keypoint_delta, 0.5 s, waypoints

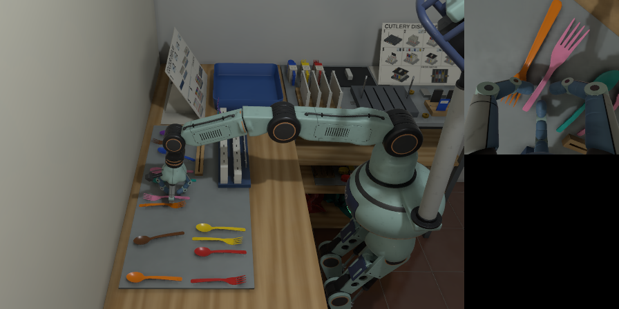R -191 1104 1067, -9 99 -5, -1 5 100, 28, tips 0 -22 132, 19 11 132, -19 11 132. Base. Camera 1973, 1 65 76, 100 -2 0

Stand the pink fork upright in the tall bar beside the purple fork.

R500511500500500511500499491t500506500i496497500m504498500 B500500500
